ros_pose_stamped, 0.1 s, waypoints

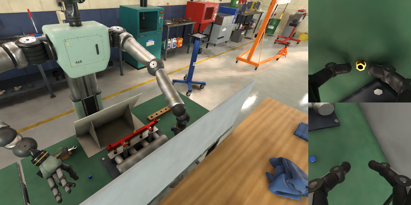R 578 -315 141, 64 39 -66, 77 -38 51, 30, tips 0 -25 144, 23 102 129, 0 23 146, -23 101 131. L 647 298 4, -7 9 -99, 64 -76 -12, 25, tips 0 22 129, 23 -103 129, 0 -20 130, -23 -103 129. Base. Camera 1022 -284 833, -58 54 -61, 65 76 5
right_pose: {position: {x: 0.5781, y: -0.3147, z: 0.1413}, orientation: {x: 0.722, y: 0.557, z: 0.408, w: 0.042}}
right_gripper: {position: 0.0299}
right_thumb: {thumb_x: 0.0000, thumb_y: -0.0247, thumb_z: 0.1444}
right_index: {index_x: 0.0230, index_y: 0.1022, index_z: 0.1295}
right_middle: {middle_x: 0.0000, middle_y: 0.0229, middle_z: 0.1463}
right_ring: {ring_x: -0.0230, ring_y: 0.1006, ring_z: 0.1310}
left_pose: {position: {x: 0.6471, y: 0.2985, z: 0.0040}, orientation: {x: -0.938, y: -0.342, z: 0.018, w: 0.056}}
left_gripper: {position: 0.0246}
left_thumb: {thumb_x: 0.0000, thumb_y: 0.0221, thumb_z: 0.1286}
left_index: {index_x: 0.0230, index_y: -0.1025, index_z: 0.1293}
left_middle: {middle_x: 0.0000, middle_y: -0.0202, middle_z: 0.1302}
left_ring: {ring_x: -0.0230, ring_y: -0.1026, ring_z: 0.1290}
base: {forward: 0.0000, left: 0.0000, turn_left: 0.000}

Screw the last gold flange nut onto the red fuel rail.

right_pose: {position: {x: 0.5784, y: -0.3152, z: 0.1410}, orientation: {x: 0.722, y: 0.559, z: 0.406, w: 0.039}}
right_gripper: {position: 0.0306}
right_thumb: {thumb_x: 0.0000, thumb_y: -0.0256, thumb_z: 0.1443}
right_index: {index_x: 0.0230, index_y: 0.1022, index_z: 0.1292}
right_middle: {middle_x: 0.0000, middle_y: 0.0230, middle_z: 0.1462}
right_ring: {ring_x: -0.0230, ring_y: 0.1034, ring_z: 0.1283}
left_pose: {position: {x: 0.6490, y: 0.2987, z: 0.0047}, orientation: {x: -0.937, y: -0.344, z: 0.020, w: 0.057}}
left_gripper: {position: 0.0151}
left_thumb: {thumb_x: 0.0000, thumb_y: 0.0181, thumb_z: 0.1285}
left_index: {index_x: 0.0230, index_y: -0.1031, index_z: 0.1289}
left_middle: {middle_x: 0.0000, middle_y: -0.0152, middle_z: 0.1302}
left_ring: {ring_x: -0.0230, ring_y: -0.1025, ring_z: 0.1300}
base: {forward: 0.0001, left: -0.0001, turn_left: -0.001}
